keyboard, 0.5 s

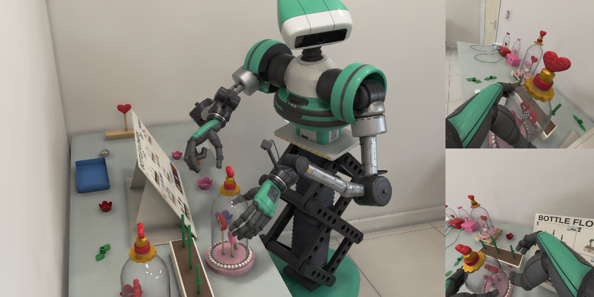R -44 653 1225, 21 74 -64, -95 0 -31, 45, tips 15 17 124, 24 77 125, 6 77 125, -10 40 66, -22 39 60. L 26 747 1119, -80 59 3, 3 0 100, 96, tips 15 19 119, 21 -111 121, 4 -112 122, -13 -113 118, -28 -110 98. Base. Camera 896, 0 44 90, 100 0 0

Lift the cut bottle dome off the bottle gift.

L> a2 f1 thumb 0 -6 3 index 0 2 1 middle 0 2 0 ring 0 2 1
